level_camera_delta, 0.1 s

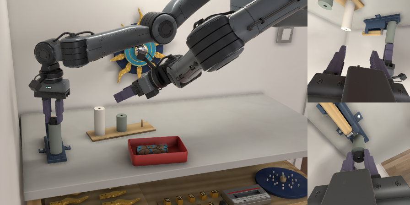R -293 468 1081, 0 100 0, 100 0 -10, 26. L -85 413 1164, -79 53 31, -36 -1 -93, 58. Base. Camera 609, 1 35 94, 100 -3 0

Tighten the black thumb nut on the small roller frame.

R500500501500499500515 L500500500 B500500500
